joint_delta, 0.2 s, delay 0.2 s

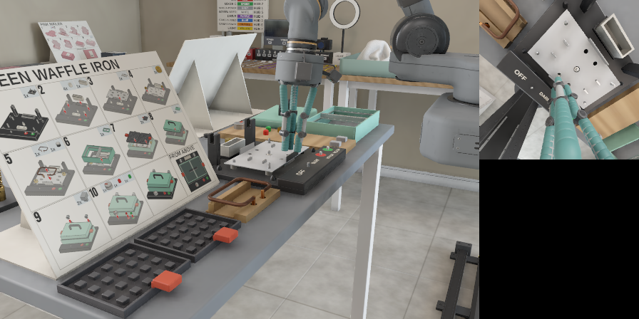R joints 17 -32 16 142 19 24 -104, 437 63 59, 1 16 -99, 100 0 1, 17. Torso joints 711. Base. Camera 43 1014 355, 46 -83 -31, -88 -48 0

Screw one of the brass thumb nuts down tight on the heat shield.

R507542455359311720482523 B500500500
